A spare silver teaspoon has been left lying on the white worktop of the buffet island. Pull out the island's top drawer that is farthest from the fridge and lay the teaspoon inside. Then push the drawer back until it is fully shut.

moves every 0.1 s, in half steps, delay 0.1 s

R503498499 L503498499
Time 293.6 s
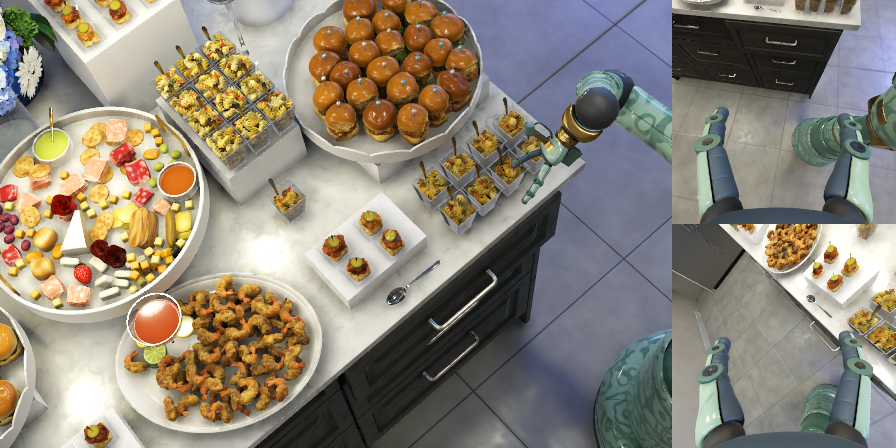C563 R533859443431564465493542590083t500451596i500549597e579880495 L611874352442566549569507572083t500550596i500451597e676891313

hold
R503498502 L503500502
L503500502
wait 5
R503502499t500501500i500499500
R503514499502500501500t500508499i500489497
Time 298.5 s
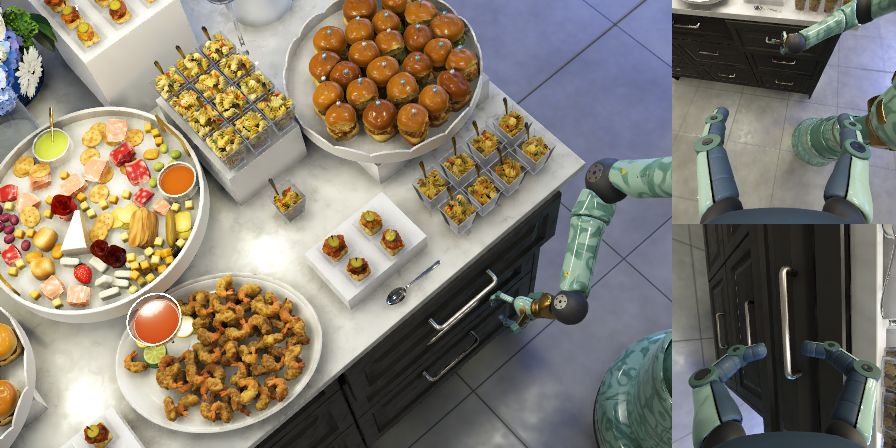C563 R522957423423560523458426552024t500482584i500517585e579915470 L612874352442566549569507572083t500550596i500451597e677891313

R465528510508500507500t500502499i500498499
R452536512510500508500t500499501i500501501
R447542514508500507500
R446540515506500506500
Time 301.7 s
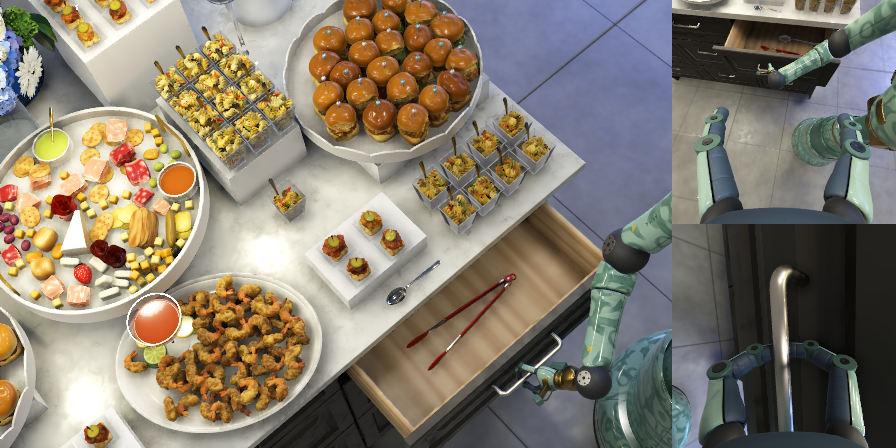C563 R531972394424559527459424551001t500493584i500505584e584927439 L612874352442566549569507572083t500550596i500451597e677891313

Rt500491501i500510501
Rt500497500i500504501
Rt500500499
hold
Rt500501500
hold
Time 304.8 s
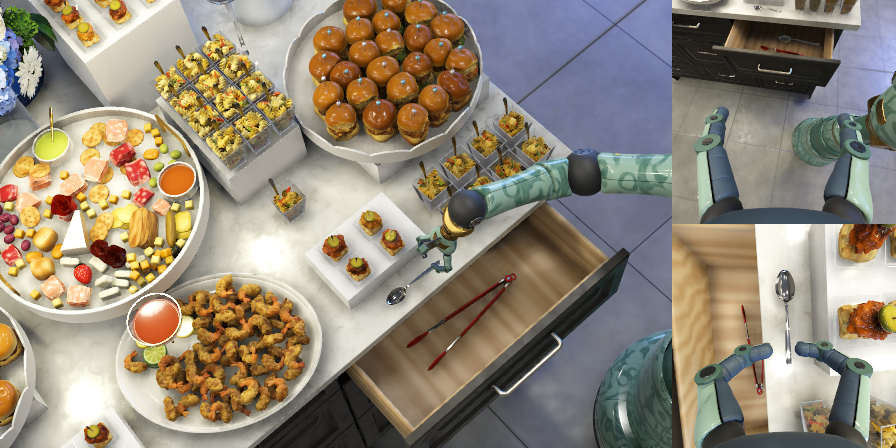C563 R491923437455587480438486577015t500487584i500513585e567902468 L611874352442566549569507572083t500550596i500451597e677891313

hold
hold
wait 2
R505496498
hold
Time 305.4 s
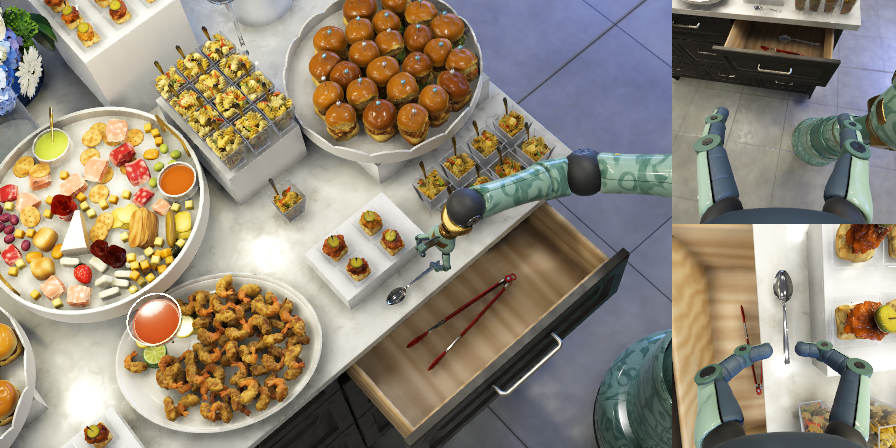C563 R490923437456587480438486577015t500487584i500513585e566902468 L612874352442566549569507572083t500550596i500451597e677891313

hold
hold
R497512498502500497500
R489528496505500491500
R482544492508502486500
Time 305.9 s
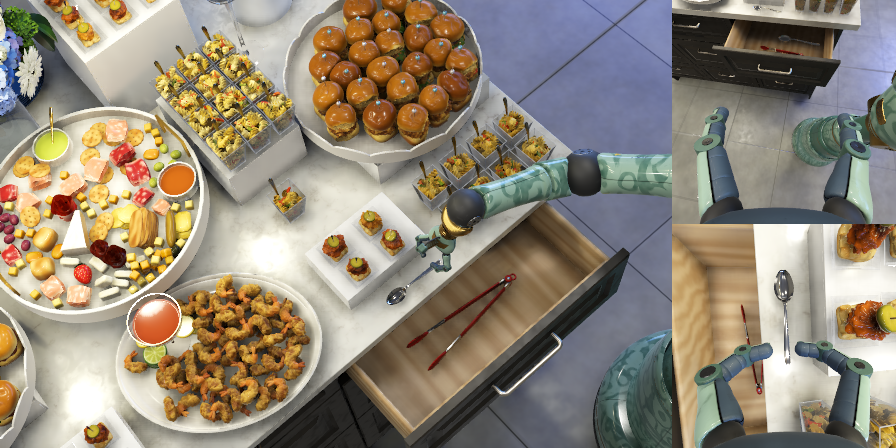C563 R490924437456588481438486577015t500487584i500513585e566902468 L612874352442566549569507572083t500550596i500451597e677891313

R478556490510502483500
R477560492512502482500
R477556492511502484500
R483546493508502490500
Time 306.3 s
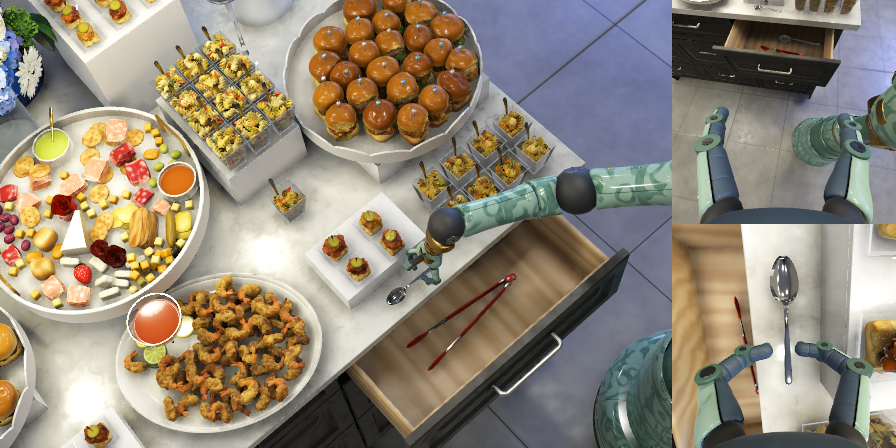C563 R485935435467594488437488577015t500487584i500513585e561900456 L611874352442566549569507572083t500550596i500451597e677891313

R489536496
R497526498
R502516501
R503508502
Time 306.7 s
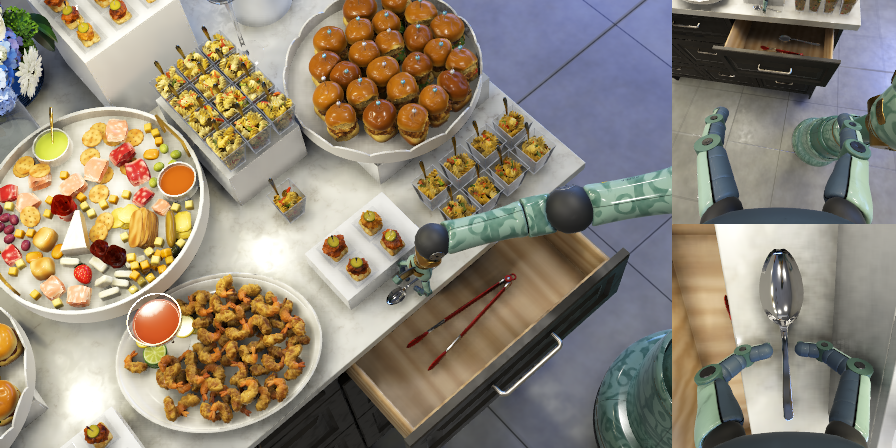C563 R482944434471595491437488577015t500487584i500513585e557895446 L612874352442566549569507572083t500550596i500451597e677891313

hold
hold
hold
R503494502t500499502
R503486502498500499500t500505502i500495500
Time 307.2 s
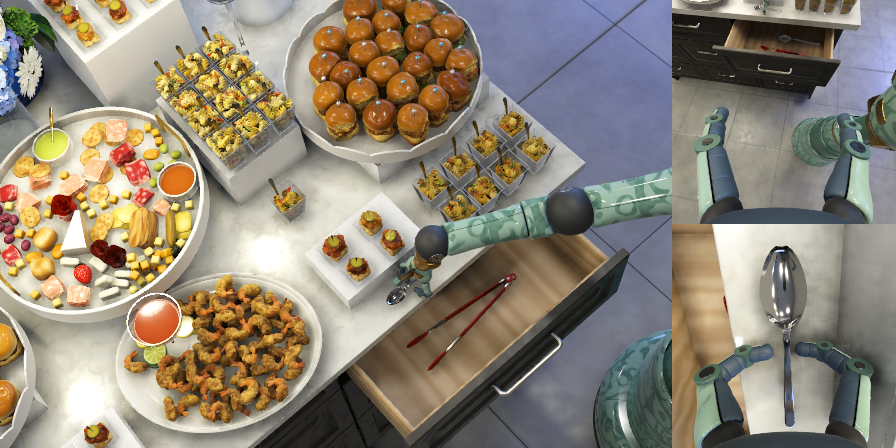C563 R482945434471595491437488577015t500487583i500513585e557894445 L612874351442566549569507572083t500550596i500451597e677891313

R503486504495500497500
R503492504494500494500i500495500
Rt500504499i500495500
R506496501498500499500i500495500
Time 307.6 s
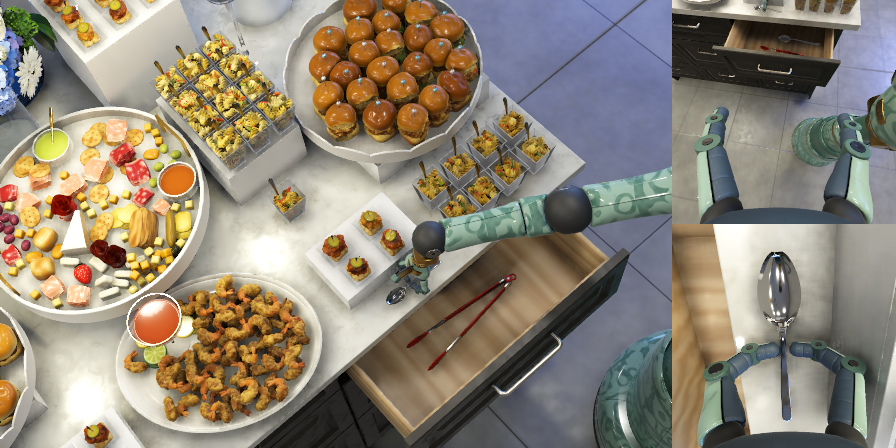C563 R482943434474596488437492577006t500492585i500508585e555891444 L612874352442566549569507572083t500550596i500451597e677891313

Rt500503499i500495500
Rt500500499i500497498
Rt500502497i500494495
Rt500505496i500491493
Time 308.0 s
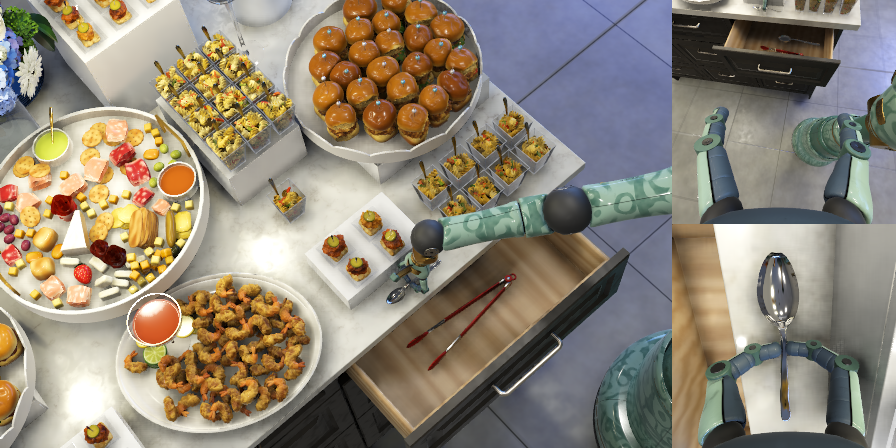C563 R482943434474596488437493577002t500493585i500506586e555890444 L612874352442566549569507572083t500550596i500451597e677891313

Ri500493494
Rt500506497i500492495
hold
R507496499
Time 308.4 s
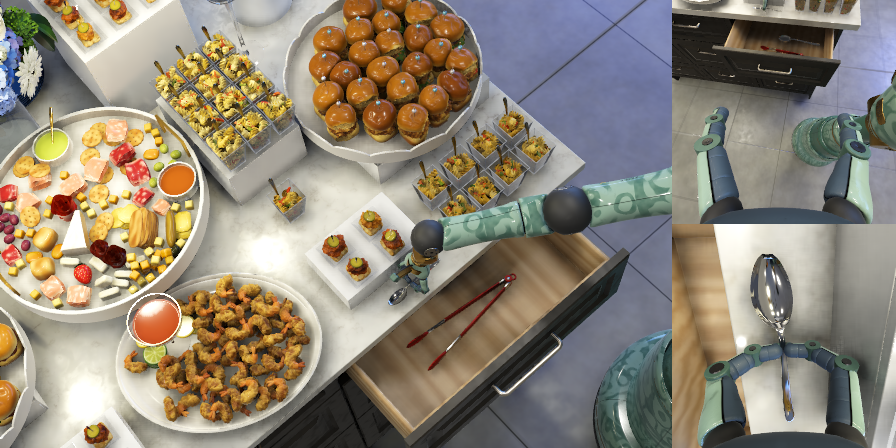C563 R482943434474596488437493577000t500494583i500505584e555890444 L612874352442566549569507572083t500550596i500451597e677891313

hold
R506498501
hold
hold
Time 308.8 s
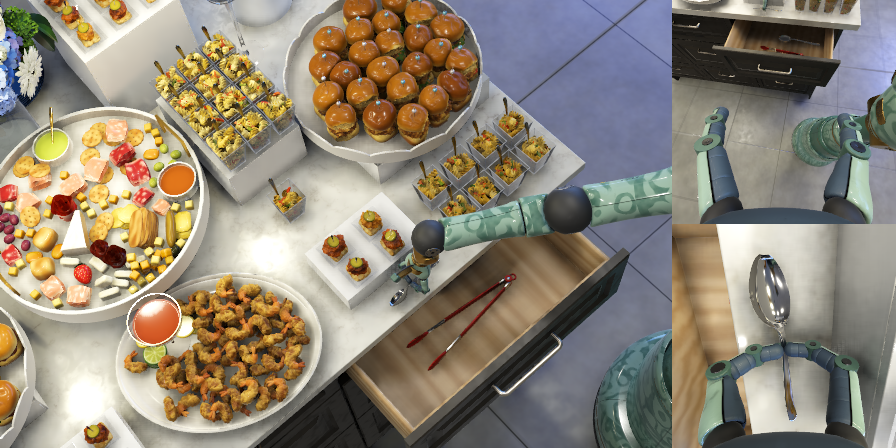C563 R482943434474596488437493577000t500494583i500505585e556891445 L612874352442566549569507572083t500550596i500451597e677891313

R504488500t500504498i500491493
R506478501
R507470499
R508470498
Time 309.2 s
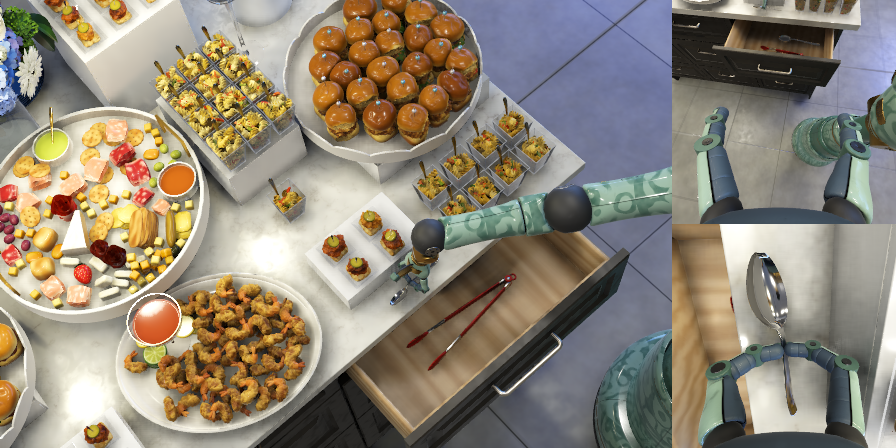C563 R482941434474596488437493577000t500494583i500505585e556892446 L612874352442566549569507572083t500550596i500451597e677891313

R508478498
hold
hold
hold
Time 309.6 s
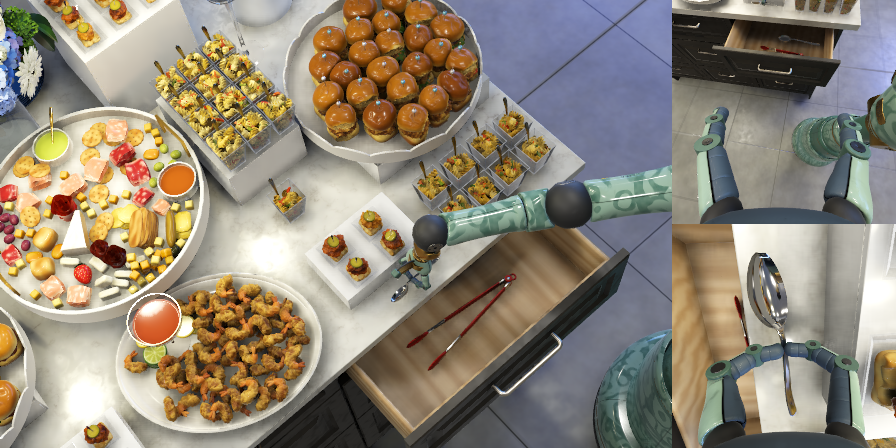C563 R483937434474596488437493577000t500494583i500505585e557894448 L612874352442566549569507572083t500550596i500451597e677891313

Rt500503499i500490492
R505498498
R510494490
R520490481
R533486470
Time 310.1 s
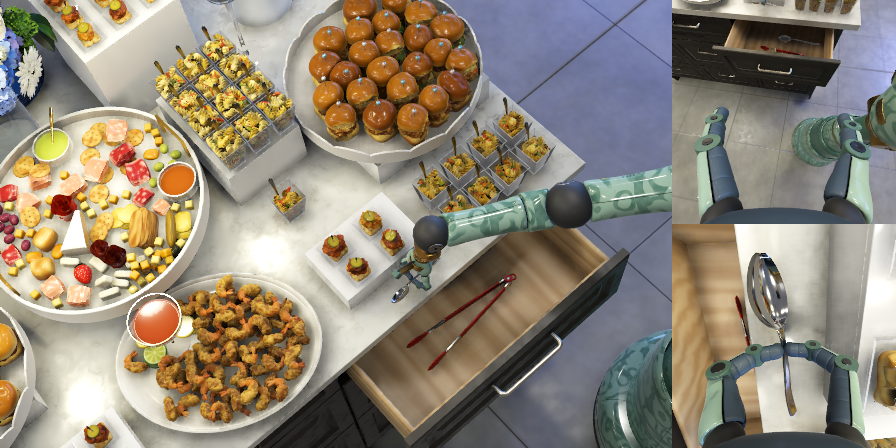C563 R483937433474596488437493577000t500494583i500505585e557894449 L612874352442566549569507572083t500550596i500451597e677891313

R547486465
R567490462499500497500
R584496464500500496500
R593500469500500496500e536538538
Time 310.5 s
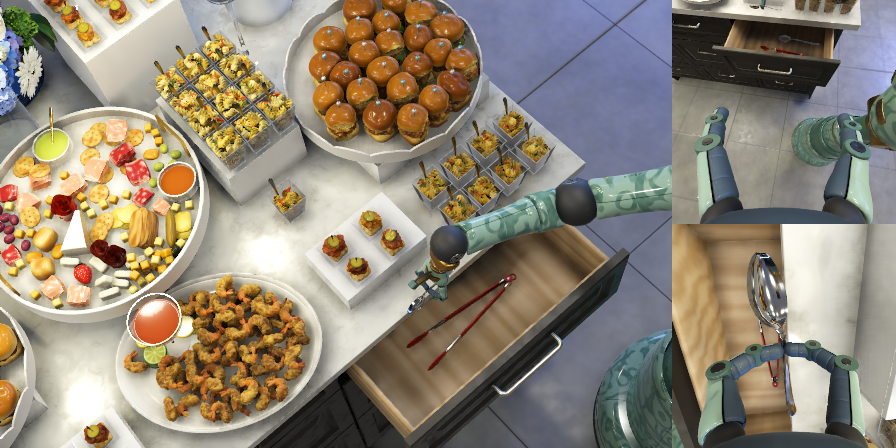C563 R492935426475596488437493577000t500494583i500505585e562902454 L612874352442566549569507572083t500550596i500451597e677891313

R593508472502500497500e535534536
R587528475502500497500
R573552479500500496500t500503500i500489491
R549572486
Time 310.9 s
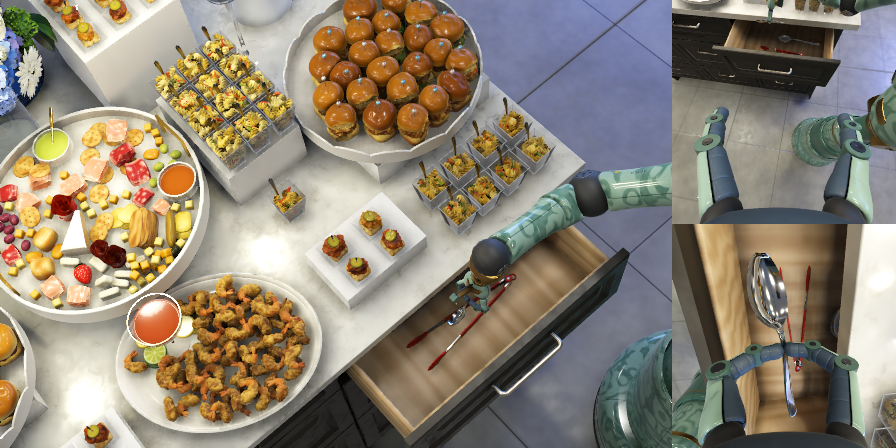C563 R511938420477597489437494577000t500494583i500505585e570911462 L612874352442566549569507572083t500550596i500451597e677891313

R526588494
R513596498
R504596500
R502596501
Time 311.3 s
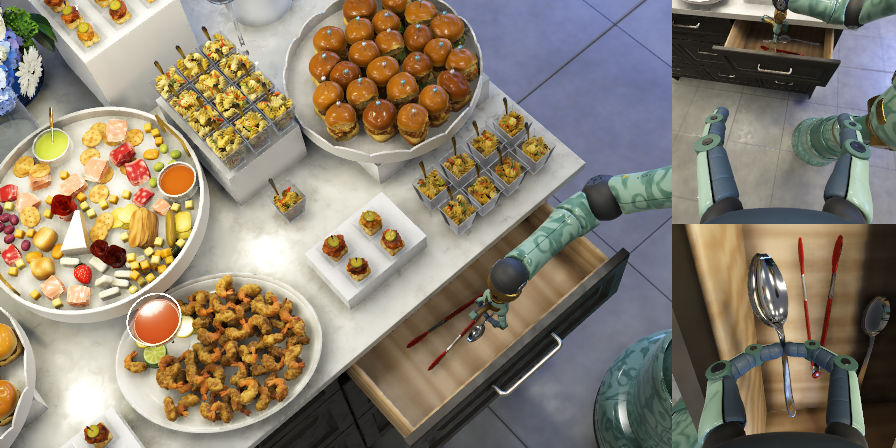C563 R518956418479597489437495578000t500494584i500505585e577918462 L612874352442566549569507572083t500550596i500451597e677891313

R502596501
R502588501
R502576501
R502560501
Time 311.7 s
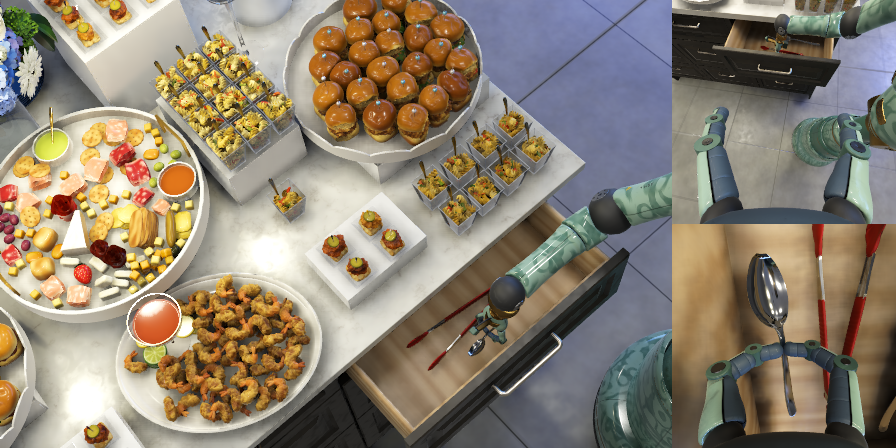C563 R518976418479597489437495578000t500494584i500505585e580922456 L612874352442566549569507572083t500550596i500451597e677891313

R500544500
R502532501i500489489
R502524501
R502520501
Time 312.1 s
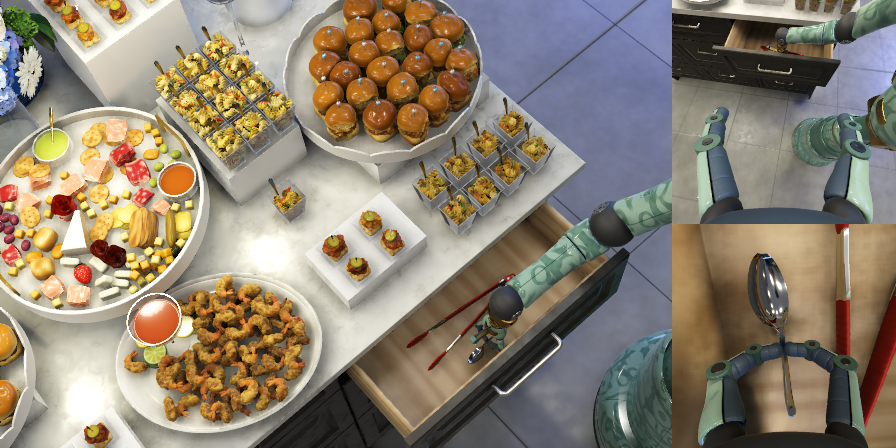C563 R518987417479597489437495577000t500494584i500505585e580923451 L612874352442566549569507572083t500550596i500451597e677891313

R502516501
R502510501
hold
hold
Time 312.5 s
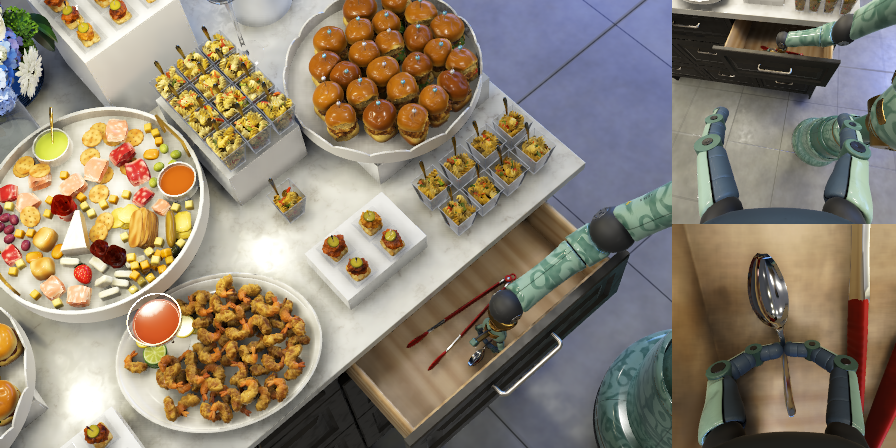C563 R518991417479597489437495578000t500494584i500505585e579923448 L612874352442566549569507572083t500550596i500451597e677891313

hold
hold
R499498502
R496498503
hold
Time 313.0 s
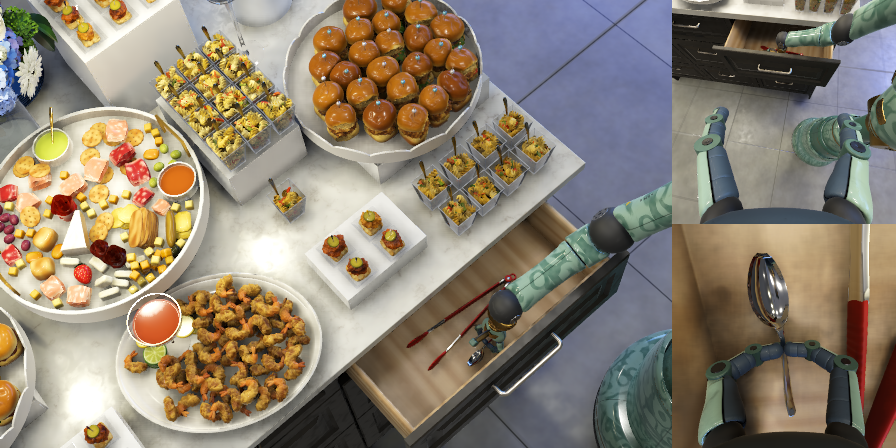C563 R518991418479597489437495577000t500494584i500505585e579923448 L612874352442566549569507572083t500550596i500451597e677891313

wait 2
Rt500501500i500493494
R503500502t500501500i500499500
Rt500498500i500502500
Rt500496500i500504500
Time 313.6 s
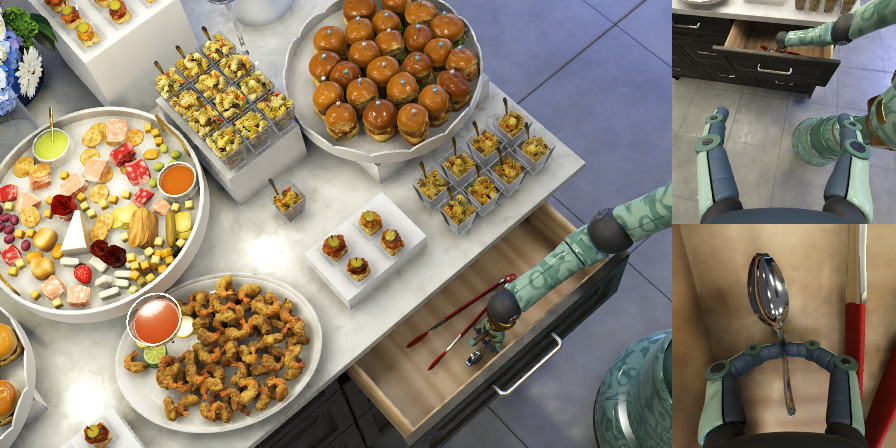C563 R518991418479597489437495577000t500494584i500505585e579923448 L612874352442566549569507572083t500550596i500451597e677891313

R502500501t500490500i500511500
Rt500488500i500513500
Rt500492501i500510500
Ri500505500
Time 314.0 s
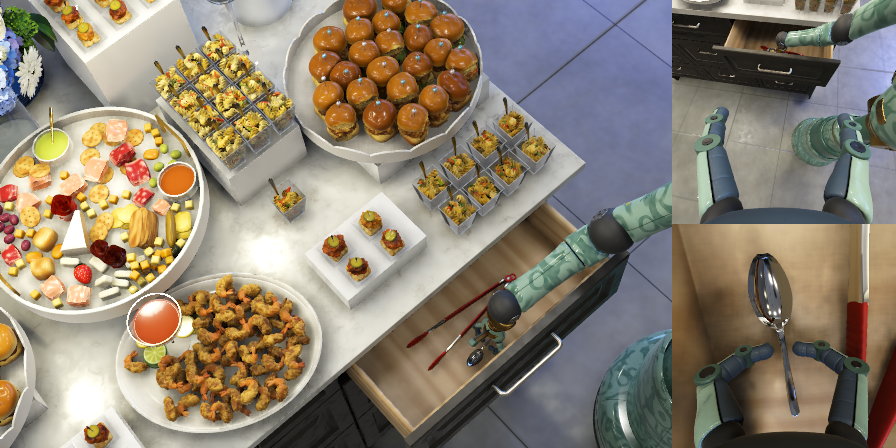C563 R518991418479597489437495578018t500485584i500513585e579923448 L612874352442566549569507572083t500550596i500451597e677891313

hold
hold
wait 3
R503498499
R504498497
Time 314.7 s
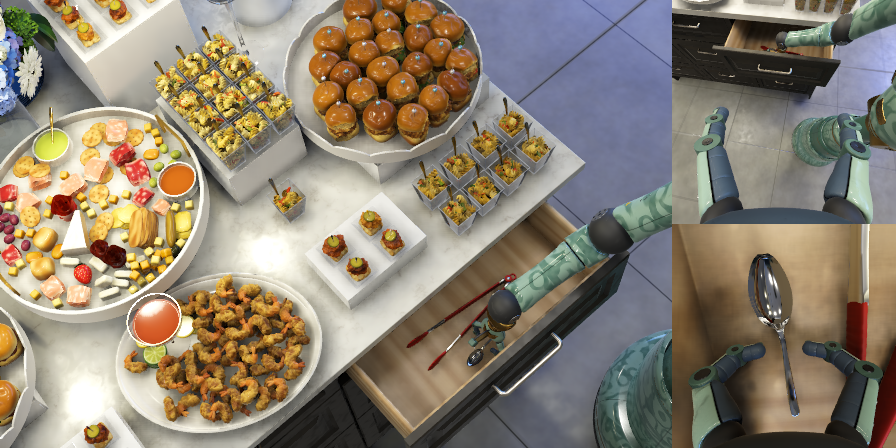C563 R518991418479597489437495578026t500481585i500518585e579923448 L612874352442566549569507572083t500550596i500451597e677891313

R506498497
R505492498
R503480499
R500466500499500502500
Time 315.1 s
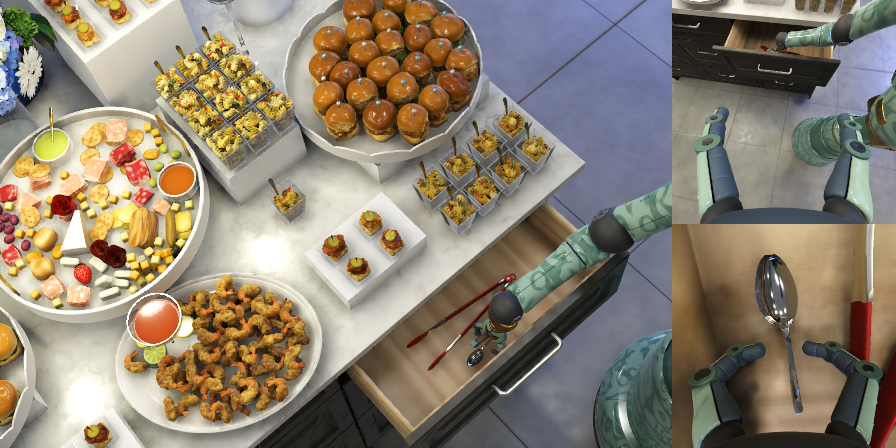C563 R518990417479597489437495577026t500481585i500518585e579923448 L612874352442566549569507572083t500550596i500451597e677891313

R499452502498500503500
R499434502496500507500
R496414500494500510500e501490547
R495398497492500514500e499484547
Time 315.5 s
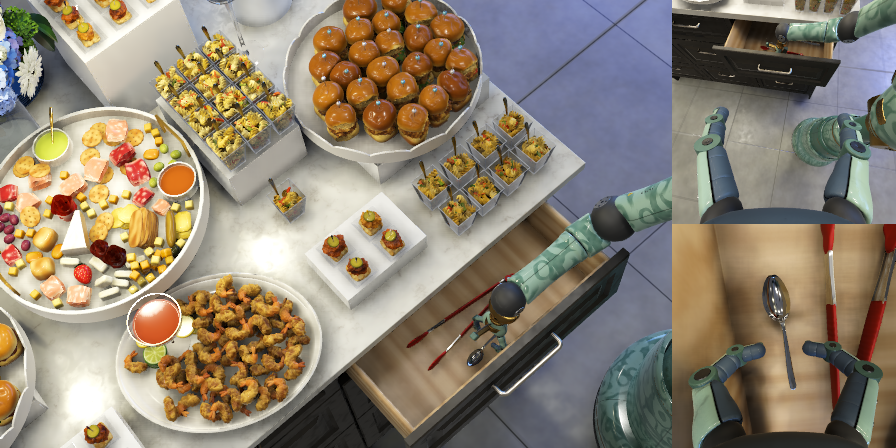C563 R518979417475596487437494578026t500481585i500518585e581923454 L612874352442566549569507572083t500550596i500451597e677891313

R498390495494498515500e497484542
R500392491497498517500e495484529
R504402489501498519500
R505418487503498520500
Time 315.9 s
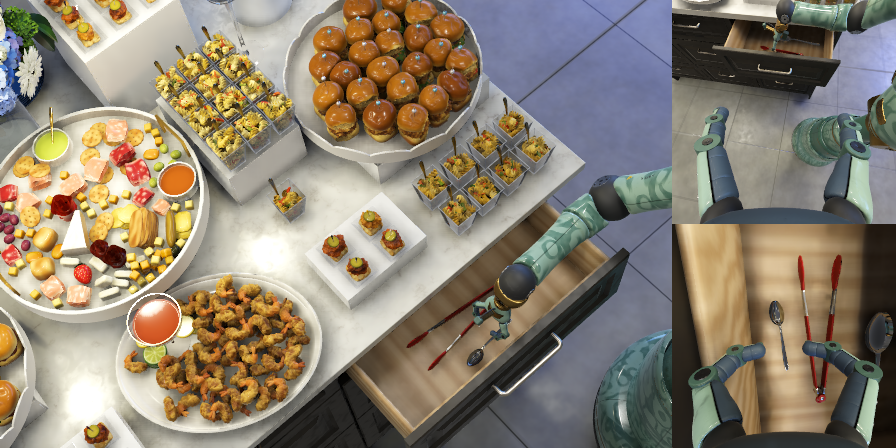C563 R517956415464592484437489577026t500481585i500518585e580920463 L612874352442566549569507572083t500550596i500451597e677891313

R505440491503500515500
R503462495503500511500
hold
hold
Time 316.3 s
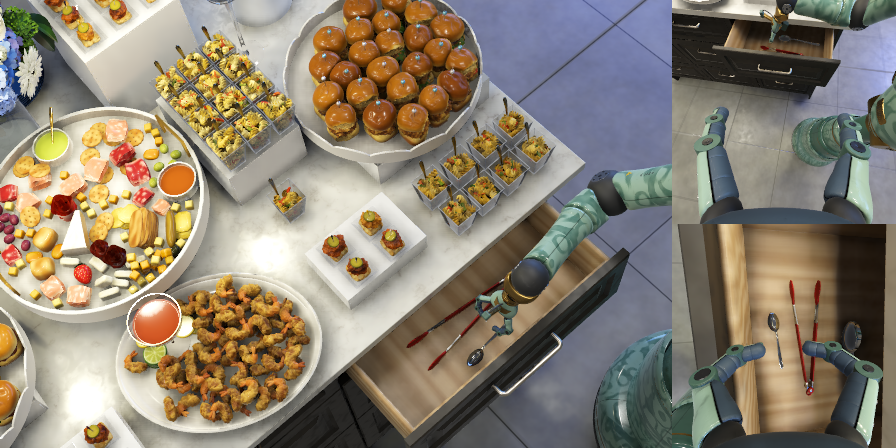C563 R517945413455588486439481577026t500481585i500518585e579918465 L612874352442566549569507572083t500550596i500451597e677891313

R502498501
hold
R505498496502500501500t500506500i500495500
R511496484505500503500
R520492468509500505500t500505499i500495500
R532490451513500510500t500503499i500495500
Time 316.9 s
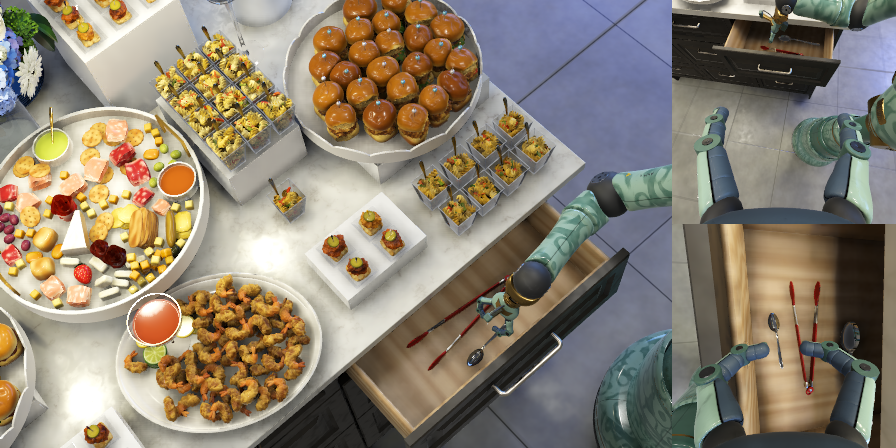C563 R518945412454588487439479576019t500485585i500515585e579919464 L612874352442566549569507572083t500550596i500451597e677891313

R540490436518500512500i500495500
R552492424522500514500t500498500i500495500
R560498417524500518500t500496500i500495500e499516424
R564506419527502522500i500495500e505514421
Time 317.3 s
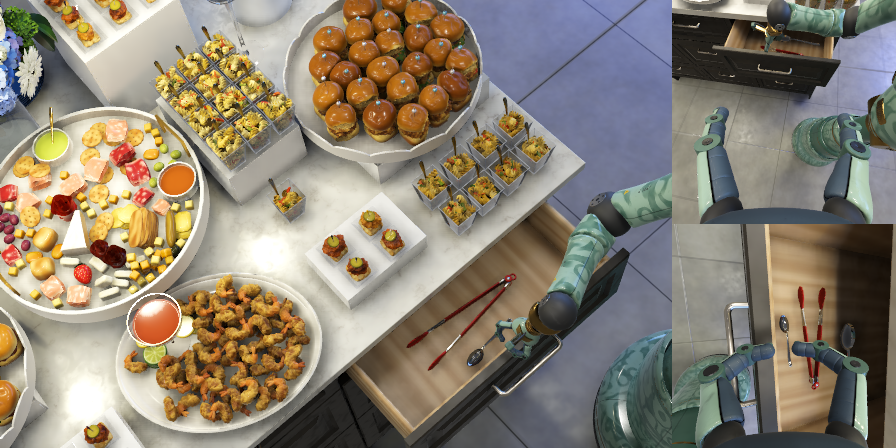C563 R526943399447585498441464572011t500488584i500510585e579922453 L612874352442566549569507572083t500550596i500451597e677891313

R558524429529502523500i500495500e514514425
R545554447527500522500i500495500
R530580466523498520500t500504499i500497498
R515596485520500518500t500508498i500495496
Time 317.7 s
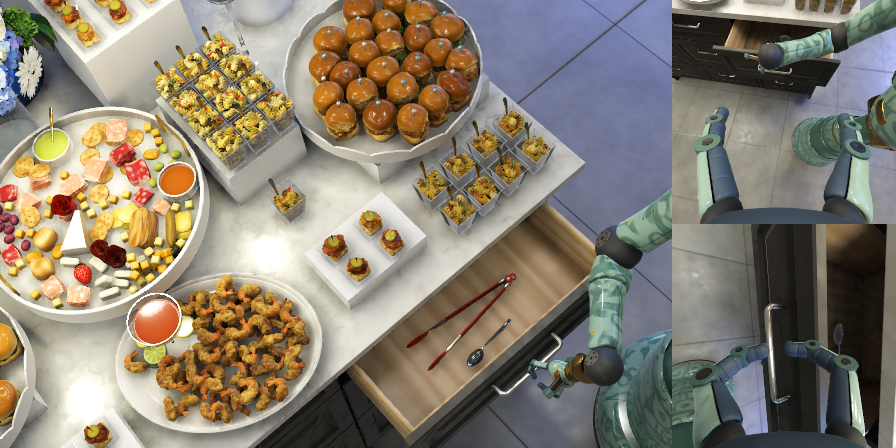C563 R537949384434574515449442563009t500484584i500504585e582925438 L612874351442566549569507572083t500550596i500451597e677891313

R504598497517500514500t500507500i500498500
R501590503515500511500t500505501
R494570510511500509500t500504501
R485542523t500504501
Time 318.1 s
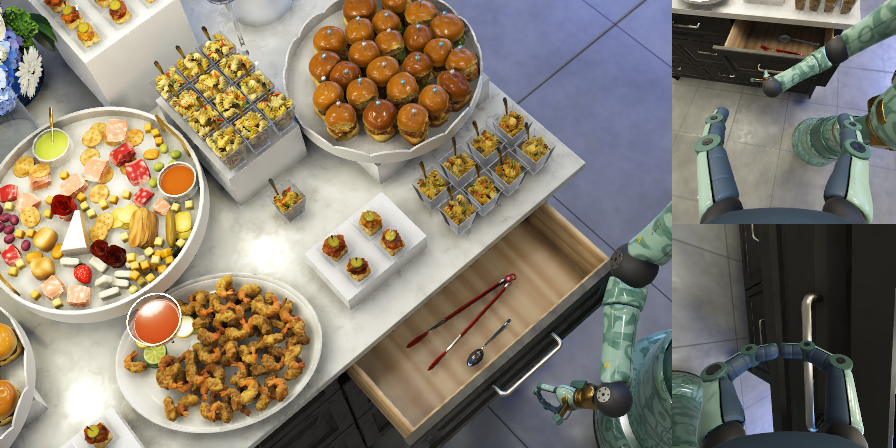C563 R539969382426563524456428554000t500491584i500501584e587928431 L612874351442566549569507572083t500550596i500451597e677891313

R478520531502500501500t500505500e486496513
R477506533t500505500e483494518
R477500533t500502498i500496497
R472498537t500502497i500494496
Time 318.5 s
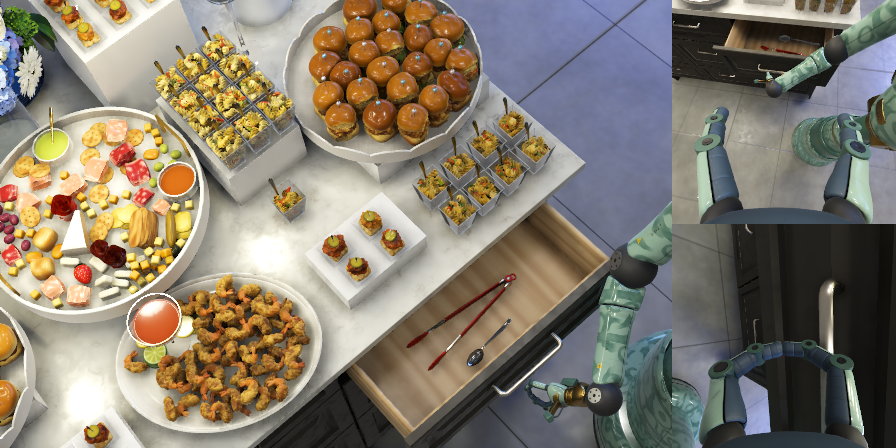C563 R535975387425561526458426552000t500495585i500503586e586927432 L612874351442566549569507572083t500550596i500451597e677891313

R462500552i500495497
R449500568
R441500577
R438498582500500500500t500503498i500497498
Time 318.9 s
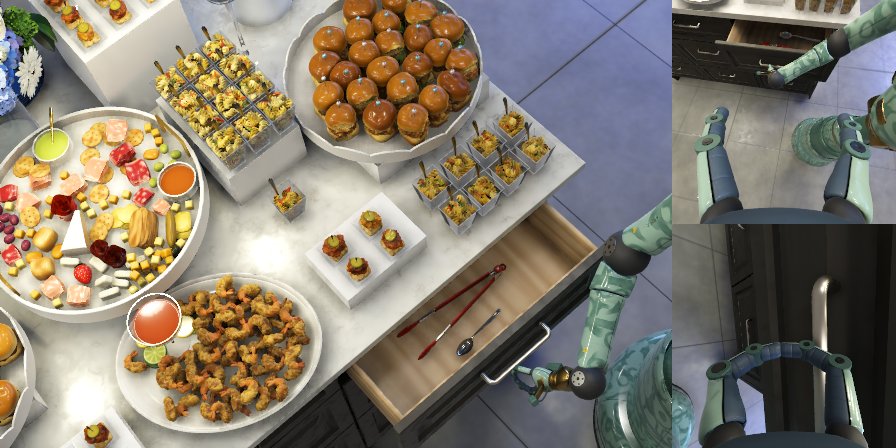C563 R528975396425561526458426552000t500494585i500501585e583926439 L612874351442566549569507572083t500550596i500451597e677891313

R438498582e474480547
R435498583t500502498e474478543
R436498581i500498498e478478536
R438498582e479478529
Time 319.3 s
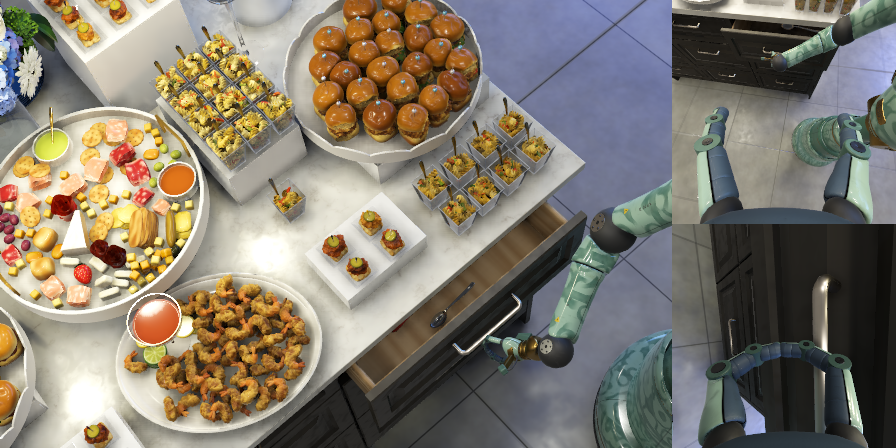C563 R515975412425561526458425552000t500494584i500501585e579923449 L612874351442566549569507572083t500550596i500451597e677891313

R441498577
R450498566t500502499
R463498550
R476498535
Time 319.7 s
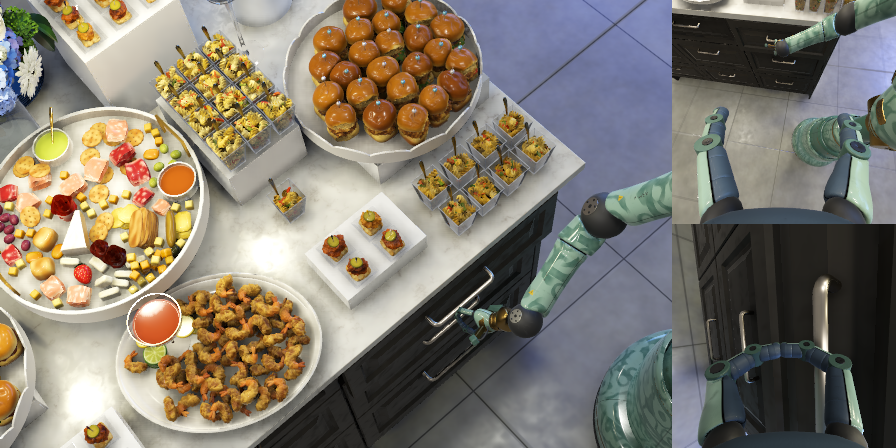C563 R502975427425561526458426552000t500493584i500501584e575919454 L612874351442566549569507572083t500550596i500451597e677891313

R485498523
R491498516
R493498512
R494498510
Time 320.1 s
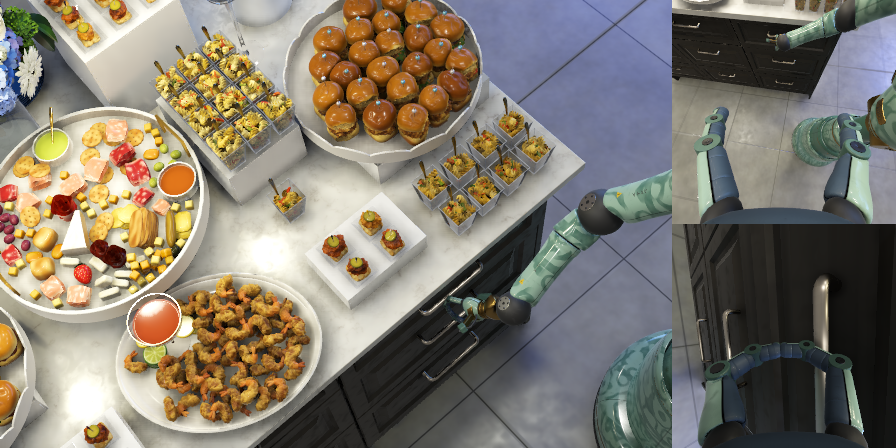C563 R498975433425561526458426552000t500493584i500501584e574917455 L612874351442566549569507572083t500550596i500451597e677891313

R495498509
Ri500499499
hold
Rt500501499
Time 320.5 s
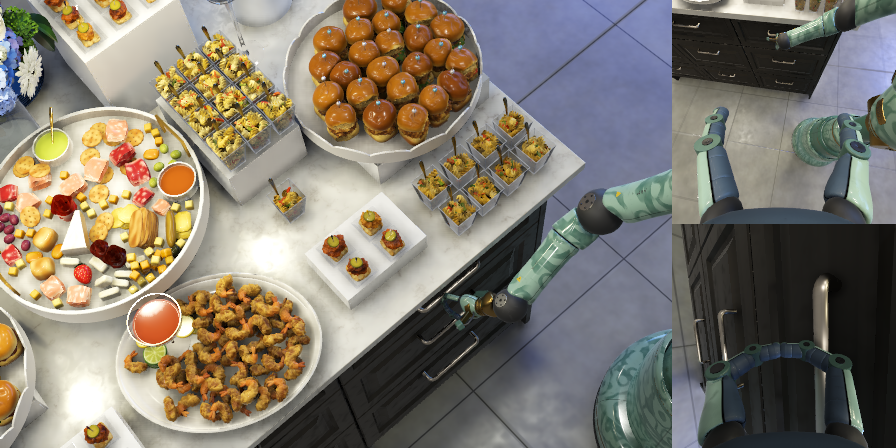C563 R497975434425561526458426552000t500493584i500501584e574917455 L612874351442566549569507572083t500550596i500451597e677891313

hold
R505496496
R515494485i500499499
R527488472t500500499i500500499
R540480461498500499500t500493502i500509501
R554468457496502495500t500485501i500519501e507500520
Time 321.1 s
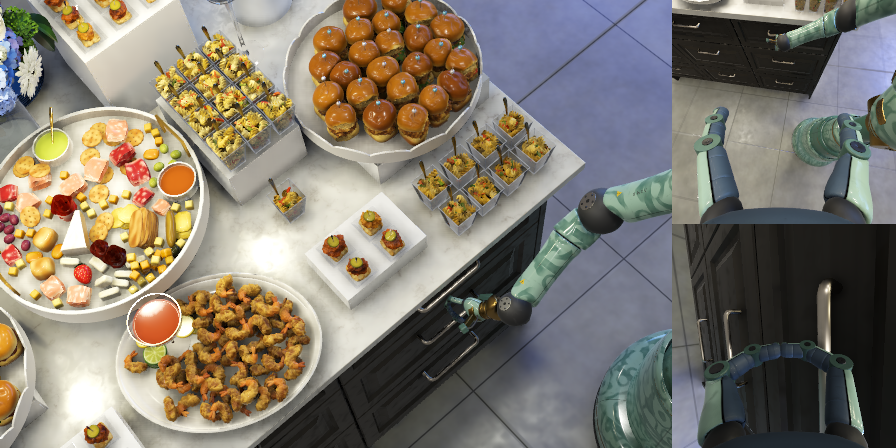C563 R500974431425561526458426552000t500493584i500502584e574918456 L612874352442566549569507572083t500550596i500451597e677891313

R568450460491504491500t500483501i500522501e504492534
R573440467489504487500i500516500
R570440473488502484500
R559448476489502487500t500499500
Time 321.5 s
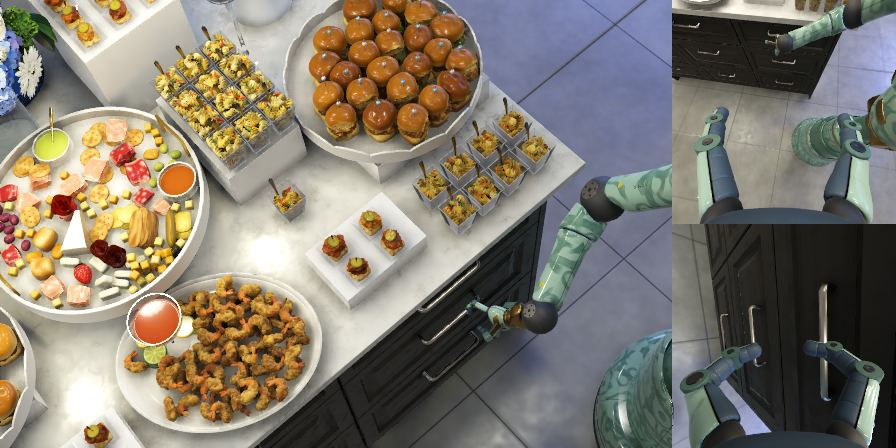C563 R513965422429566524455431557034t500477585i500521585e576917463 L612874352442566549569507572083t500550596i500451597e677891313

R543460480493502492500i500501500
R526474490496502495500t500501499
R514488496i500499500
R504496500
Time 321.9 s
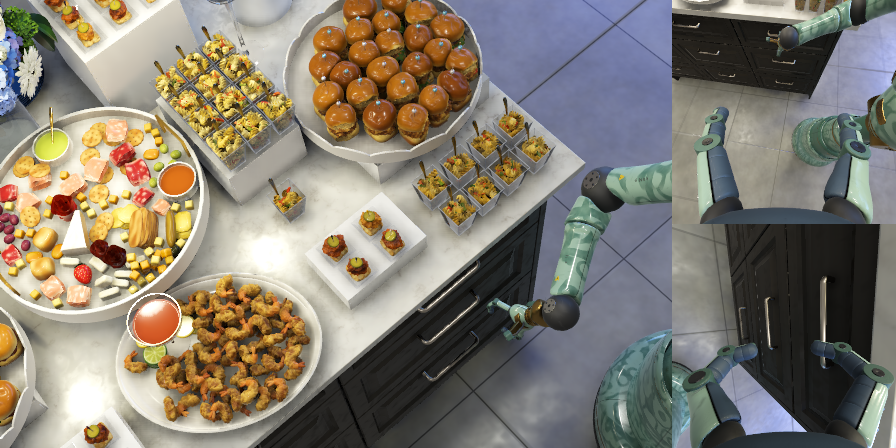C563 R522957418435573521451438561038t500475585i500524585e577916466 L612874352442566549569507572083t500550596i500451597e677891313

hold
hold
hold
hold
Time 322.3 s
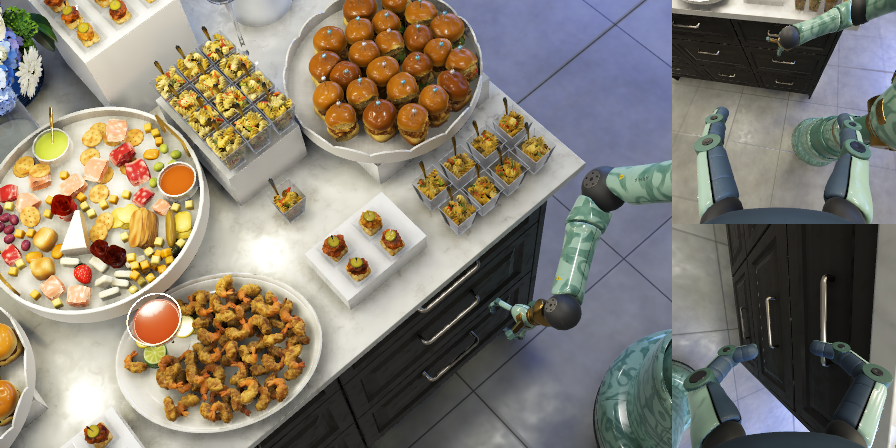C563 R523956418435573521451438561037t500476584i500523585e577916466 L612874352442566549569507572083t500550596i500451597e677891313

hold
hold
hold
hold
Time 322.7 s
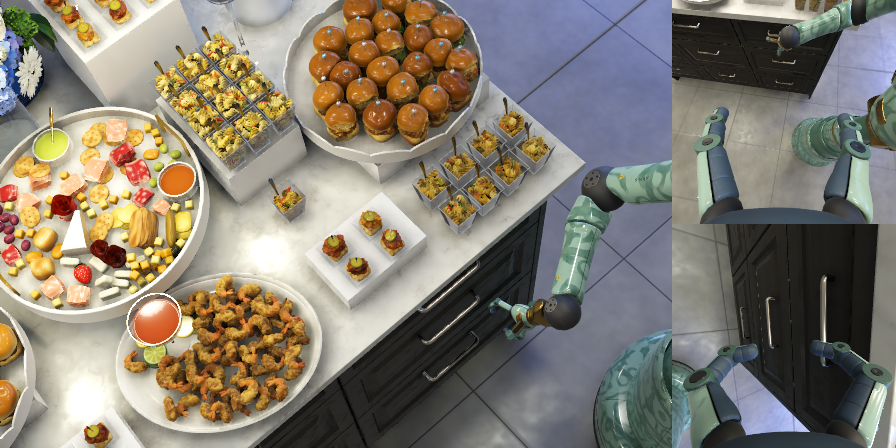C563 R523956418435573521451438561037t500476584i500523585e577916466 L612874352442566549569507572083t500550596i500451597e677891313

done
